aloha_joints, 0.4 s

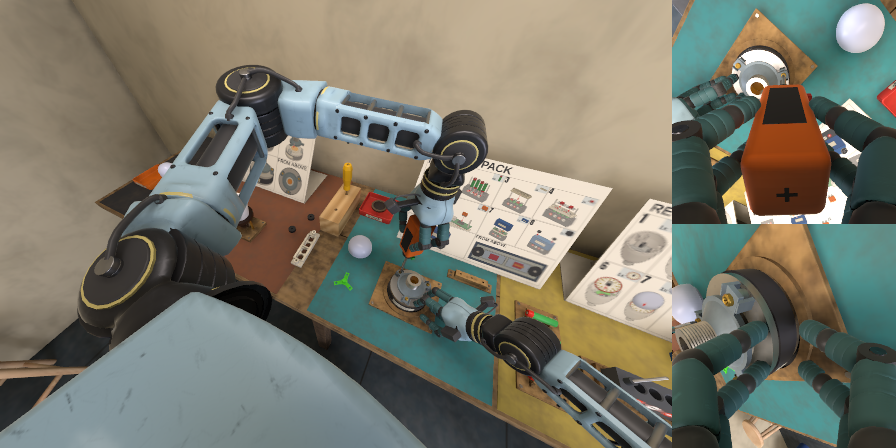R joints 57 42 -90 110 -117 37 -6, 412 11 41, 17 63 -76, -19 -73 -65, 22, tips 18 -19 131, 19 19 131, -19 19 131, -19 -20 131. L joints 104 38 -100 107 -80 86 123, 442 112 227, 1 0 -100, 58 82 1, 34, tips 19 26 130, 19 -25 130, -19 -24 130, -19 27 130. Torso joints 723. Base. Head 41 50. Camera 109 50 617, 48 42 -77, 66 -75 0
[1.820, 0.664, -1.737, 1.868, -1.398, 1.499, 2.141, 0.31, 0.019, 0.026, 0.130, 0.019, -0.025, 0.130, -0.019, -0.024, 0.130, -0.019, 0.027, 0.130, 0.994, 0.732, -1.579, 1.913, -2.043, 0.646, -0.112, 0.20, 0.018, -0.019, 0.131, 0.019, 0.019, 0.131, -0.019, 0.019, 0.131, -0.019, -0.020, 0.131, 0.723, 0.000, 0.000, 0.000, 0.723, 0.879]

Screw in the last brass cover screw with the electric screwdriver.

[1.858, 0.683, -1.694, 1.939, -1.354, 1.542, 2.117, 0.17, 0.018, -0.002, 0.119, 0.020, 0.018, 0.105, -0.018, 0.018, 0.105, -0.018, -0.019, 0.103, 0.993, 0.721, -1.584, 1.899, -2.049, 0.656, -0.108, 0.19, 0.019, -0.018, 0.131, 0.019, 0.020, 0.132, -0.019, 0.019, 0.131, -0.019, -0.012, 0.130, 0.723, 0.000, 0.000, 0.000, 0.721, 0.879]
